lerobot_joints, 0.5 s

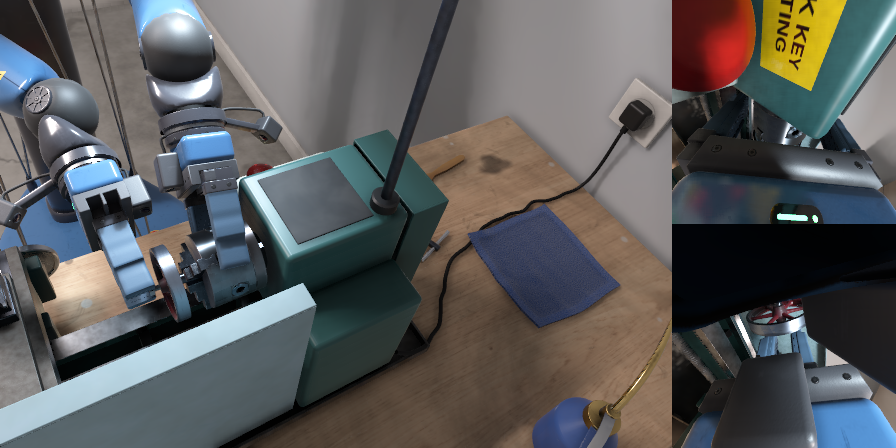R joints -24 22 70 -57 -27 -31, 743 -11 197, 97 2 -22, 22 0 97, 22. L joints -13 23 81 -3 -49 -81, 744 77 199, 81 -14 -56, 57 0 82, 94. Torso joints 819. Camera 1053 -46 682, -48 41 -78, 50 85 14
{"right_j1.pos": -24.1, "right_j2.pos": 21.9, "right_j3.pos": 69.8, "right_j4.pos": -56.6, "right_j5.pos": -27.0, "right_j6.pos": -30.9, "right_grip.pos": 23, "left_j1.pos": -12.6, "left_j2.pos": 23.4, "left_j3.pos": 81.3, "left_j4.pos": -3.1, "left_j5.pos": -49.2, "left_j6.pos": -80.6, "left_grip.pos": 100, "t1.pos": 818.5}

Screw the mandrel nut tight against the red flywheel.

{"right_j1.pos": -23.8, "right_j2.pos": 22.5, "right_j3.pos": 71.5, "right_j4.pos": -46.3, "right_j5.pos": -30.5, "right_j6.pos": -40.7, "right_grip.pos": 0, "left_j1.pos": -12.6, "left_j2.pos": 23.4, "left_j3.pos": 81.3, "left_j4.pos": -3.0, "left_j5.pos": -49.2, "left_j6.pos": -80.6, "left_grip.pos": 57, "t1.pos": 818.6}
